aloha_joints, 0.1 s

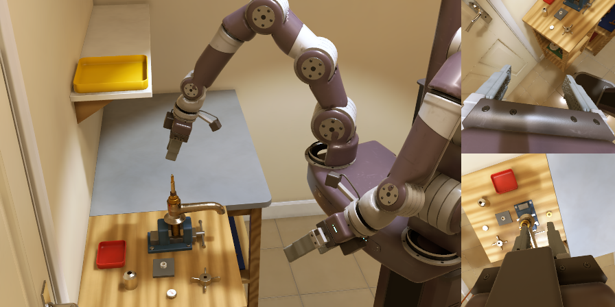R joints 40 21 14 110 0 15 -16, 395 -464 1075, 26 -21 -94, -41 -91 9, 33. L joints 14 -19 26 145 84 36 12, 320 118 1150, 46 -49 -74, -89 -29 -36, 94. Torso joints 810. Base. Camera 809 804 1871, -36 -77 -52, -91 42 0
[0.239, -0.330, 0.447, 2.525, 1.464, 0.626, 0.215, 1.00, 0.690, 0.368, 0.253, 1.925, 0.006, 0.255, -0.285, 0.36, 0.810, 0.000, 0.000, 0.000]

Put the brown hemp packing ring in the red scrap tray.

[0.239, -0.330, 0.445, 2.526, 1.462, 0.627, 0.217, 1.00, 0.612, 0.366, 0.280, 1.972, -0.002, 0.180, -0.056, 0.36, 0.810, 0.000, 0.000, 0.000]
